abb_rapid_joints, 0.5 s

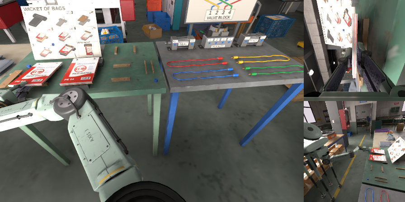R joints -25 92 -105 68 14 -91 13, 809 529 39, 99 -2 -11, -11 1 -99, 10. Torso joints 569. Base. Camera 237 -9 450, 70 -8 -71, -11 -99 0
MoveAbsJ [-24.6,92.0,-104.6,68.1,14.0,-91.2,13.2], vmax, fine, tool0;
g_MoveTo 9.6;
Set_torso [568.6];
Set_base [0.0,0.0,0.0];

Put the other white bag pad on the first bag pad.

MoveAbsJ [-14.6,98.6,-103.7,83.4,13.9,-96.1,12.8], vmax, fine, tool0;
g_MoveTo 0.0;
Set_base [0.1,0.0,0.0];
